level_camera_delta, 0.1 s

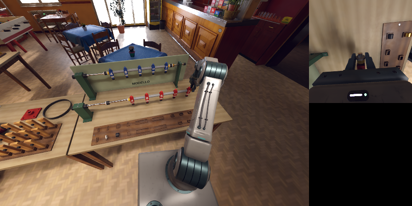R 336 619 687, 0 100 0, 22 0 -98, 28. Base. Camera 765, 0 76 65, 100 0 0

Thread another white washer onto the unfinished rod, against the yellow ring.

R500500500500500500515 B500500500
